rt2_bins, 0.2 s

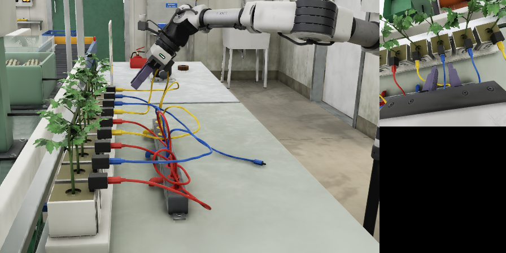R 902 -286 170, 62 -15 -77, -24 -97 0, 25. Base. Camera 1233 958 432, -35 -89 -29, -93 36 2

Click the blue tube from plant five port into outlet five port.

0 104 137 158 131 141 126 204 128 128 128
